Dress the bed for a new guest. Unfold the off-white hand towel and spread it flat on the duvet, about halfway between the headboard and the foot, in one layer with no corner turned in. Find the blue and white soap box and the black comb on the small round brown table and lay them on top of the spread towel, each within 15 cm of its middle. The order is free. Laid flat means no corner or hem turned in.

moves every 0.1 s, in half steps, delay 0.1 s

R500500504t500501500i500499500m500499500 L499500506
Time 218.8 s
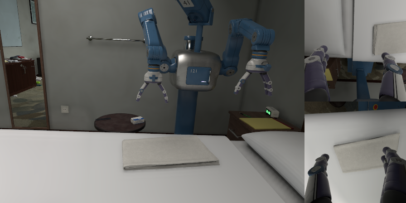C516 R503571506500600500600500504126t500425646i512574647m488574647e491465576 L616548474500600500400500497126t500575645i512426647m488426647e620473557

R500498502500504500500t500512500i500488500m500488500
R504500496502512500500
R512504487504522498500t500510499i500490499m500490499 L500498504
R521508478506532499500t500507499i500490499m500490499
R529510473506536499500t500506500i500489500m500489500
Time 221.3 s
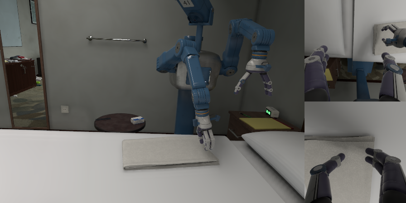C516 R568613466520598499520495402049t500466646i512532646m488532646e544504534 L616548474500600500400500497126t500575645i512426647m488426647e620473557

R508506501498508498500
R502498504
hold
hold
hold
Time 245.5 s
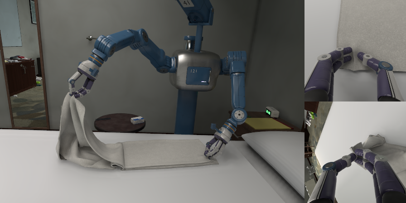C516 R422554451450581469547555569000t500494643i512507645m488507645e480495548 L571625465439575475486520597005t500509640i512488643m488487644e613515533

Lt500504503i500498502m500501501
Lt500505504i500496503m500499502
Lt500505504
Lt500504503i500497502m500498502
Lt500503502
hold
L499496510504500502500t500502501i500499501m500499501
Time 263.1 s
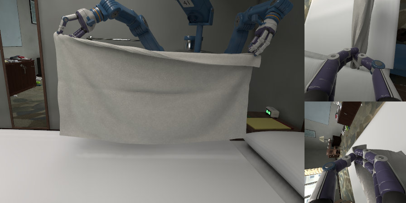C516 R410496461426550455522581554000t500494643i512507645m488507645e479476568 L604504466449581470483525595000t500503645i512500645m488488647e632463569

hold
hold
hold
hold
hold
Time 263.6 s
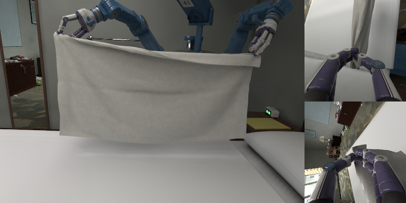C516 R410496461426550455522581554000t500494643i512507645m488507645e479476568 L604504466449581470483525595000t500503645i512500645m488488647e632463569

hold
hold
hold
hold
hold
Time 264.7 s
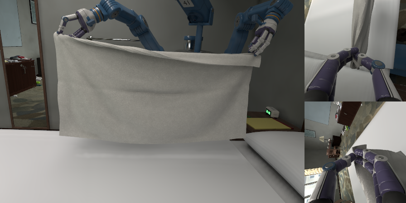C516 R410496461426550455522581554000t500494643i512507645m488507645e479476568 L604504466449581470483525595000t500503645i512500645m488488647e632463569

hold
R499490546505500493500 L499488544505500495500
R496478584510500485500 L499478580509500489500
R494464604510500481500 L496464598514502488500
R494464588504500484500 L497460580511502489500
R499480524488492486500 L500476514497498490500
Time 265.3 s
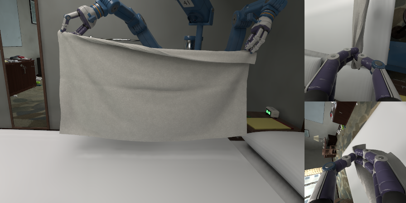C516 R409492473431558457528577558000t500494643i512507645m488507645e476474577 L604501478454585474485521597000t500503645i512500645m488488647e630459578

R501496460469484488500 L502494446479494491500
R501504391453478492500 L503502373464492496500
R504506349442478497500 L504502327456490499500
R509510336437480503500 L508508314452488500500
R512516350439482505500 L510514332452488498500
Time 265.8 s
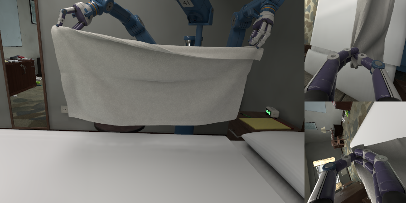C516 R409489457443547433528588538000t500494643i512506645m488507645e474477573 L604497460460581456482540590000t500503644i512500645m488488647e629464569

R510528384445484502500 L505528370460490497500
R507554422454484495500 L503552410
R507604459473486489500 L502604446496498498500t500478487
R506662487496492485500 L503668474513500495500
R507690511518498484500 L500698500523502495500
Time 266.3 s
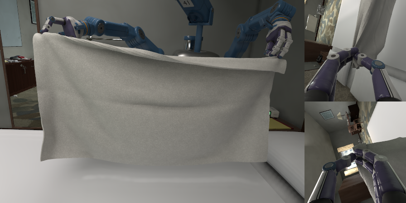C516 R410501426454518413529596505000t500494643i512506644m488507645e475494553 L605509427465569437478559577000t500502644i512500645m488488647e629481548

R506684531532504486500 L500686520527504495500
R509664543540508489500 L500666532527504495500
R508656565545510493500 L500656552530506498500
R506650587551510496500 L497648572534506498500
R502630601550506500500 L496626586536506498500
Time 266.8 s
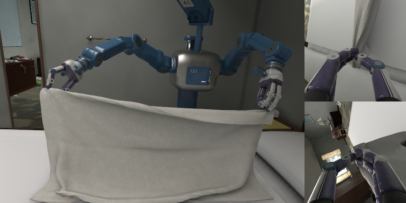C516 R410547430456546423540587529000t500494643i512506645m488507645e472503550 L605557430466583456483540590000t500502645i512500645m488488647e628492540

R500606605550500502500 L495604592535506496500
R499592607548496502500 L497588592535506494500
R499584609546494503500 L497580590533506494500
R499580607542494503500 L496574588533504496500
R497578606538492504500 L495570590532504500500
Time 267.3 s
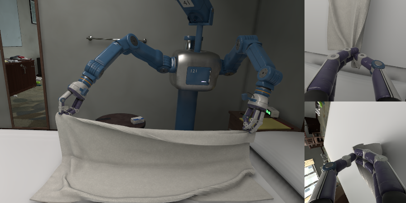C516 R409577453455573448538568563000t500494643i512506645m488507645e465502556 L604585452468594485489512599000t500503645i512500645m488488647e626495538

R498576604534490502500 L496566588528504501500
R496574604530488500500 L498566588522504503500
R496566598530488502500 L496558582516504502500
R498556588530490504500 L497548574512504501500
R498534564522492505500 L498530552508502501500
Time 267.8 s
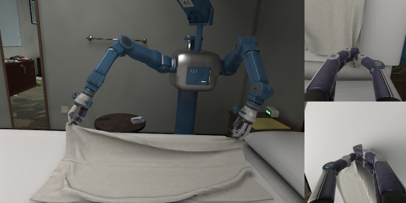C516 R409597477458584466530548583000t500494643i512506645m488507645e456506567 L604603474468594507492490599000t500503645i512500645m488488647e624496538

R500512536
L499498508
hold
hold
hold
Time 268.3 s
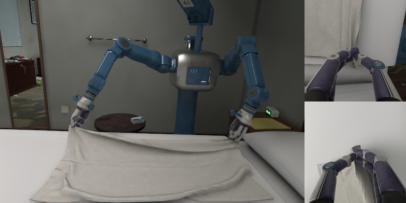C516 R408602484458586472526541588000t500494643i512506645m488507645e454508569 L604607480468594510492487599000t500503645i512500645m488488647e624496538

hold
hold
hold
hold
hold
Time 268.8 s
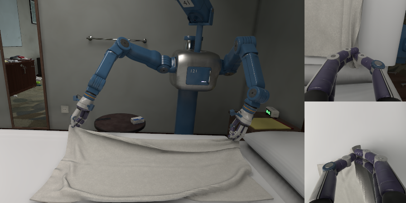C516 R408602484458586472526541588000t500494643i512506645m488507645e454508569 L604607480468594510492487599000t500503645i512500645m488488647e624496538

hold
hold
hold
hold
hold
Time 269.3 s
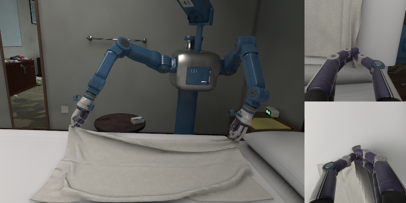C516 R408602484458586472526541588000t500494643i512506645m488507645e454508569 L604607480468594510492487599000t500503645i512500645m488488647e624496538

hold
R500502520506498501500 L500502514
R498510530510496503500 L501508524
R497518542515494506500 L502514536
R496522550517494508500 L503518545
R496524554521492509500 L504520551
R496522554521490509500 L504518551
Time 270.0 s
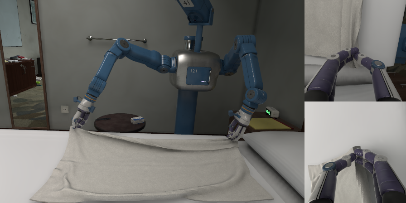C516 R408606489456587479521533592000t500494643i512506645m488506645e453509570 L604610486468594510492487599000t500503645i512500645m488488647e623494539

R496520554521490507500 L504516551500500502500
R493518558522490505500 L502516553500500504500
R493516558522490503500 L502516555502500504500
R493514558522490503500 L502514553502500504500
R494510550518492502500 L501510544
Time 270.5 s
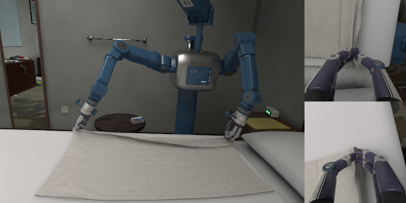C516 R407613501453588491510516598000t500494643i512506645m488506645e450513573 L605615498466593510492486599000t500503645i512500645m488488647e623492541

R497504540514492502500 L502506534500500502500
R497500528510496501500 L500502520
R498496518
L499498506
hold
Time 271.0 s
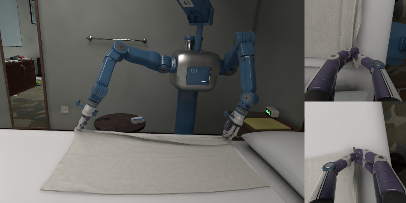C516 R406616507453588497505506600000t500494643i512506645m488506644e449514575 L605617504465593510492486599000t500503645i512500645m488488647e623490541

hold
hold
hold
hold
hold
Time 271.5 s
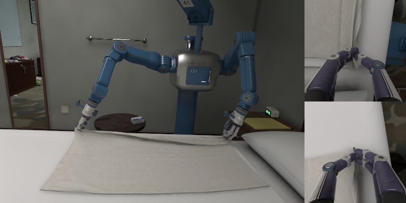C516 R406616507453588497505505600000t500494643i512506645m488506644e449514575 L605617505465593510493486599000t500503645i512500645m488488647e623490542

hold
hold
hold
hold
hold
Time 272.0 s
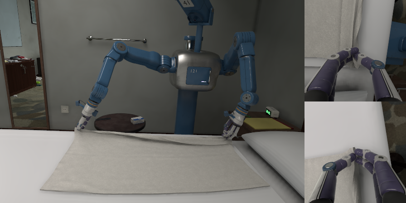C516 R406616507453588497505505600000t500494643i512506645m488506644e449514575 L605617505465593510493486599000t500503645i512500645m488488647e623490542

hold
hold
hold
hold
hold
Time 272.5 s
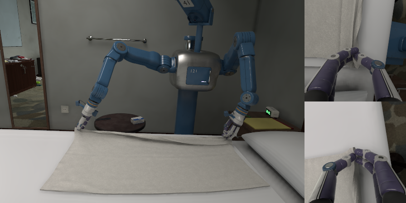C516 R406616507453588497505505600000t500494643i512506645m488506644e449514575 L605617505465593510493486599000t500503645i512500645m488488647e623490542

hold
R499500512500500500500 L498504504
R499510512502498498500 L498512504500500502500
R498520514504496496500 L497520506
R501526512504496496500 L495524505
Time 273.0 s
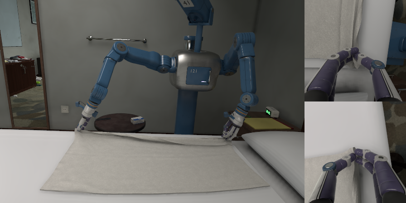C516 R406618507454589498504504600000t500494643i512506645m488506644e449515574 L605619505464593510493486599000t500503645i512500645m488488647e623491541

R501526512504496496500 L495524505
R501518512502496498500 L496518504
R501508512 L498508504
R501498512500500500500
hold
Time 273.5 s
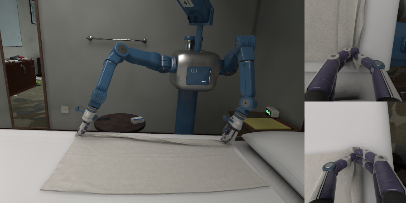C516 R406624508456590498500502600000t500494643i512506645m488506644e451516569 L605623505464593510493486599000t500503645i512500645m488488647e623495539

hold
hold
R500496514m500487494 L499500508t500478486i500514492m500522490
R500496518t500508495i500494497m500495497 L499500512t500489492i500504496m500513493
R499496522t500491501i500510501m500510501 L498500516t500510499i500487501m500497498
R499496526t500479503i500520502m500520502 L498498518t500524501i500476502m500485500
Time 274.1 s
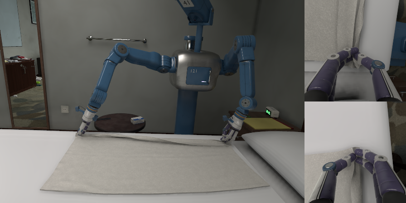C516 R406624508456590499500502600000t500494643i512507645m488506645e451516570 L605623506464593510493486599000t500503645i512500645m488488647e623495539

R499496526t500477503i500521502m500522502 L498498520t500524501i500477502m500483500
R499494526m500518501 L498496520t500520501i500475502m500485500
R499490524t500493500i500506500m500507500 L496496518t500508500i500480500m500489499
R499488526t500499500m500501500 L496494516i500484500
R499482526 L498490516i500489500
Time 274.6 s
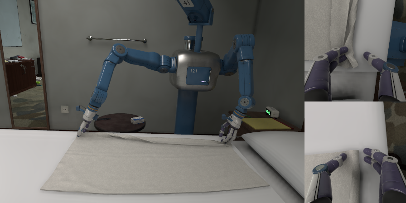C516 R406624512456590499501502600041t500470646i512528647m488530646e448518576 L605623509464593510493486599041t500530645i512473646m488470646e622493540

R499474524 L498482514t500499500i500493501
R499458522m500499500 L499468512i500496501m500502500
R499444522502500500500 L497454510i500499501m500504501
R499434522 L497444508i500502501m500505501
R499434522502502500500 L497444506i500507500m500504500
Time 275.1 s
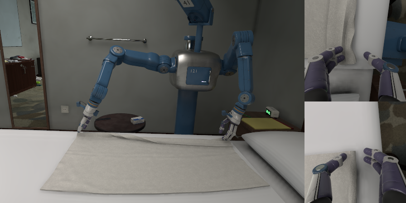C516 R406617514456590499500502600040t500471646i512528647m488528646e444522586 L605617512464593510492486599047t500529645i512463646m488467646e621488543

R497456522 L497464506i500508500m500503500
R497478522
L498498504i500504500
hold
hold
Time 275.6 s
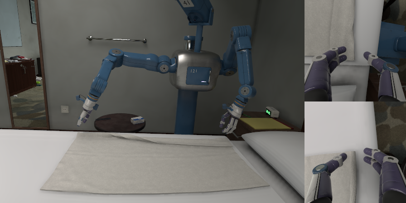C516 R406610514456590500501501600040t500471646i512528647m488528646e442526592 L605609512464593510492486599041t500529645i512471647m488471647e620483548

L498498504
R499488524
R499488526
hold
hold
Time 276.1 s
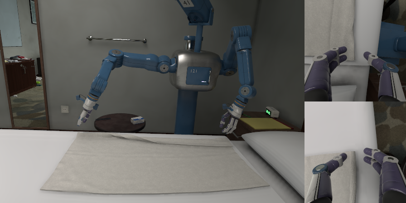C516 R406609514456590500501501600040t500471646i512528647m488528646e442527593 L605609512464593510493486599040t500529645i512472647m488472647e620483548

hold
R503492523498508498500t500495500i500505500m500504500 L469494492505512505500
R506494521496516498500t500483500i500516500m500516500 L444492479513522510500
R508496517495524495500t500472500i500527500m500528500 L454514460517528510500
R510496515495530493500t500475500i500525500m500525500 L484540450517526512500
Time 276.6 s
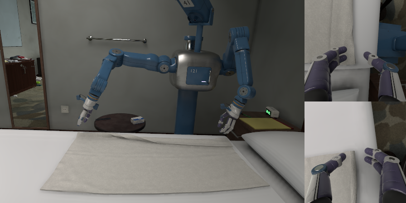C516 R407610515457590501507502600051t500465646i512533647m488533647e442525591 L599609510462591517500482598040t500529645i512472647m488472647e616486546

R512494514495532493500t500485499 L503554460511516507500
R512494514495532493500 L505552478
R510498515495532493500 L498534498
R508498515493534491500 L497520510
R511496511495534493500 L500510520498502502500
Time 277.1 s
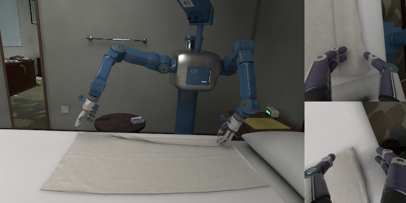C516 R410611515463592507533506594099t500441645i512558647m488557647e446516583 L597620502461587529513474596040t500529645i512472647m488472647e621502536

R511496509495534493500 L502504532499504506500
R511498511495532493500 L501498544499506508500
R511498513493532491500 L502496555499508508500
R511498511495532491500 L501496559499508508500m500501500
R511498511495534493500 L501498561501508508500
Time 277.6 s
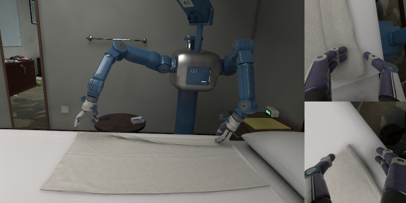C516 R413612514472595512560508580100t500441645i512558647m488557647e448513577 L598621510459586530518476595040t500529645i512472647m488472647e621500537

R513498510495534493500 L503500561501508510500
R511498511495534493500 L503500561499510510500
R511498511495534493500 L503500563499510510500
R511498511495532493500 L501500563501510510500
R511500511495532493500 L501500561501508510500
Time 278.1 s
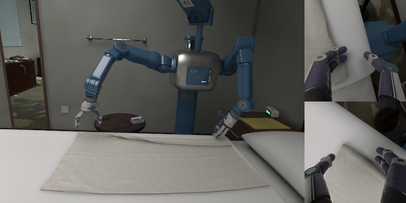C516 R416613514481597514581507558100t500441645i512558647m488557647e450512574 L599622524455583533527478594040t500529645i512472647m488472647e622497538

R513500512495534493500 L501500559499508510500
R511498509495534493500 L501500559499508508500
R511496509495532493500 L501502557499508508500
R511498511495532493500 L502502555501508508500
R513498512493534493500 L500498552501508508500
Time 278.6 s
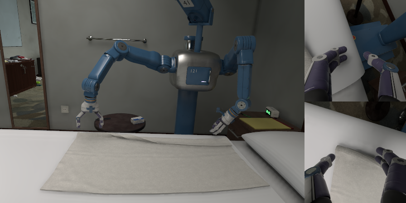C516 R418614513491599514594504533100t500441645i512558647m488557647e450513572 L600622539451579536535481592040t500529645i512472647m488472647e624496538

R513498512495534493500 L499490540499504506500
R511498511495532493500 L498478530500502504500
R511498511495528493500 L500456518
R509496511496522496500 L499434506
R505494513498512498500 L497420490
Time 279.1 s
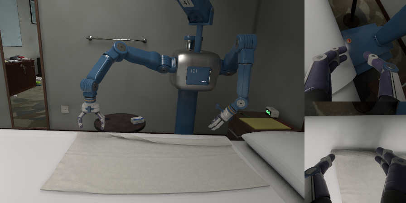C516 R421615513500600510600499505100t500441645i512558647m488557647e449514574 L600618548448577538540482590040t500529645i512472647m488472647e625492540

R503494512 L496422481500498498500
L497448488
hold
L498496502
hold
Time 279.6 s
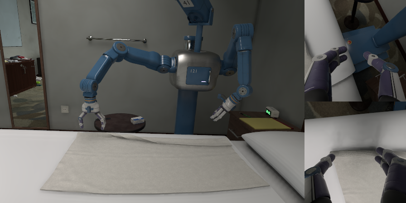C516 R422616513502600509600498500100t500441645i512558647m488557647e449515575 L600603545449578537538482591040t500529645i512472647m488472647e623480550

hold
hold
L496500502
R501494510
hold
hold
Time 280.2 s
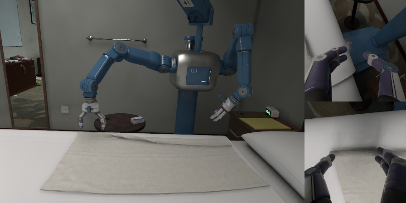C516 R422616513502600509600498500100t500441645i512558647m488557647e449515575 L600603544449577537539482590040t500529645i512472647m488472647e623480550

R503494510
hold
R501502512 L504494498500498500500
R500518516 L514484488498496500500
R502526516 L525470477498492498500
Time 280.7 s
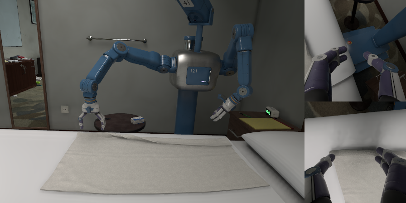C516 R422616513502600509600498500100t500441645i512558647m488557647e449515574 L600603544449577537538482591040t500529645i512472647m488472647e624480550

R502524514 L536460466498490498500
R502514504 L543456463498488498500
R501508494 L543454459498488498500
R502504484 L543452459498488496500
R503502476 L545454459500488496500
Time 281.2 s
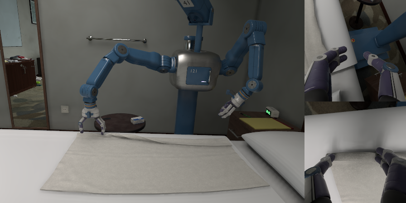C516 R422623512502600509600498500100t500441645i512558647m488557647e452517568 L609594535446578531529483594040t500529645i512472647m488472647e643474555

R504500470 L545454459500488496500
R504500466 L545454461498488498500
R504500466 L545452461498488496500
R504498468 L545452461498488496500
R503496472 L543456463500488496500
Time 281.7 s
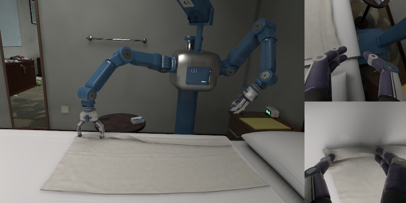C516 R422624503502600509600498500100t500441645i512558647m488557647e459520556 L620582524445580525519483597040t500529645i512472647m488472647e660472564

R502496480 L536464470500490498500
R501496492 L524476483500494498500
R502496502 L511488495
hold
hold
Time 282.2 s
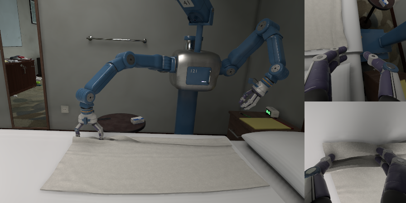C516 R422625496502600509600498500100t500441645i512558647m488558647e463525550 L627575516445581521512483598040t500529645i512472647m488472647e666472568

Ri500500499 L502498502500498500500
hold
hold
R500496516
R501496526 L502498504
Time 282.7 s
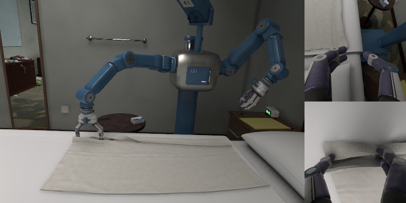C516 R422625496502600509600498500100t500441645i512558646m488558647e463525550 L627575516445581520511483598040t500529645i512472647m488472647e666472568

R499496540i500500501
R498496548
R497496556500502500500
R499494558
R499494558
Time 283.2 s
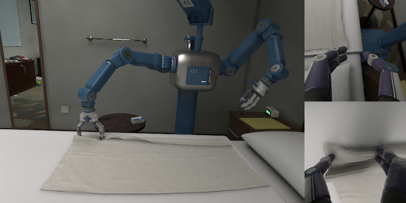C516 R422625504502600508600498500100t500441645i512558647m488558647e458520558 L627575516445581520511483598040t500529645i512472647m488472647e666472568

R500494554
R500494550
R501492546
R499488542
R501484538
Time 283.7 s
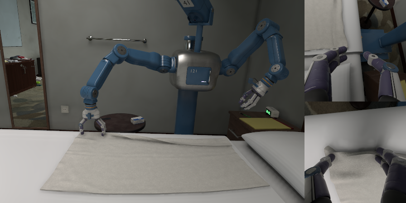C516 R422625515502600508600498499100t500441645i512558647m488558646e450518572 L627575516445581520511483598040t500529645i512472647m488472647e666472568

R502474532
R503462527
R508460519502508500500
R515462512502516500500
R523460507502528500500
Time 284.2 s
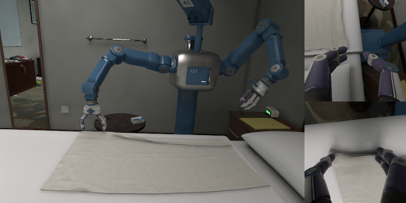C516 R422620519502600508600498497100t500441645i512558647m488558647e445519583 L627575516445581520511483598040t500529645i512472647m488472647e666472568

R530454506500536498500
R536456504500540498500
R538464504500540496500
R540476503500540496500
R542488501501538494500
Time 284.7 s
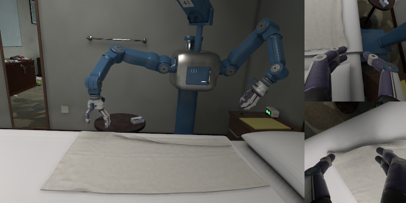C516 R429611516505600508595498468100t500441645i512558647m488558647e444518586 L627575516445581520511483598040t500529645i512472647m488472647e666472568

R544492503501538494500
R544492503499540492500
R542492503499540492500
R542492503499538492500
R544492503499538494500
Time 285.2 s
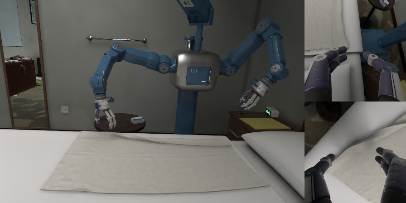C516 R440611512512599504578493437100t500441645i512558647m488558647e445516585 L627575516445581520511483598040t500529645i512472647m488472647e666472568

R542492501499538494500
R542492503499540492500
R542492503501538492500
R544492503501540492500
R542494503499540494500
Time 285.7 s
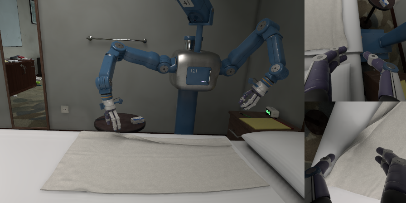C516 R451610509518598499552489415100t500441645i512558647m488558647e446514584 L627575516445581520511483598040t500529645i512472647m488472647e666472568

R542492503499538494500
R540492505499538492500
R533492508499532494500
R523494509498522496500
R512494514500512496500
